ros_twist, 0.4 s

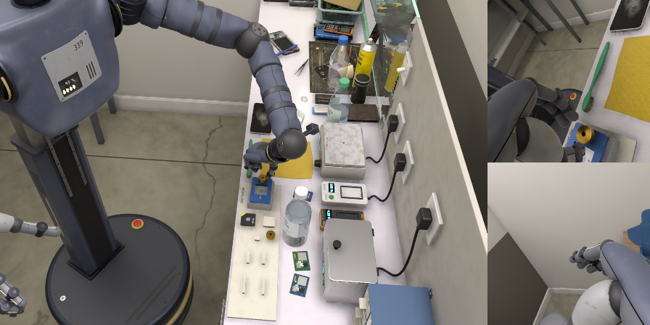R 460 -372 500, 76 36 -54, 45 -89 3, 96, tips 15 -12 123, 21 106 124, 4 106 125, -13 107 122, -28 104 102. L 444 273 86, 0 0 -100, 97 -23 0, 27, tips 15 -26 124, 24 -67 125, 6 -68 126, -10 -40 66, -21 -40 59. Base. Camera 896 -499 1097, -38 56 -74, 83 56 1

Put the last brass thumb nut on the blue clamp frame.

right_twist: {linear: {x: 0.000, y: 0.000, z: 0.000}, angular: {x: 0.00, y: 0.00, z: 0.00}}
right_gripper: {position: 0.096}
right_thumb: {thumb_x: 0.000, thumb_y: 0.000, thumb_z: 0.000}
right_index: {index_x: 0.000, index_y: 0.000, index_z: 0.000}
right_middle: {middle_x: 0.000, middle_y: 0.000, middle_z: 0.000}
right_ring: {ring_x: 0.000, ring_y: 0.000, ring_z: 0.000}
right_little: {little_x: 0.000, little_y: 0.000, little_z: 0.000}
left_twist: {linear: {x: 0.001, y: 0.000, z: 0.010}, angular: {x: 0.00, y: -0.01, z: 0.00}}
left_gripper: {position: 0.027}
left_thumb: {thumb_x: 0.000, thumb_y: 0.000, thumb_z: 0.000}
left_index: {index_x: 0.000, index_y: 0.000, index_z: 0.000}
left_middle: {middle_x: 0.000, middle_y: 0.000, middle_z: 0.000}
left_ring: {ring_x: 0.000, ring_y: 0.000, ring_z: 0.000}
left_little: {little_x: -0.001, little_y: 0.003, little_z: 0.002}
cmd_vel: {linear: {x: 0.000, y: 0.000}, angular: {z: 0.000}}
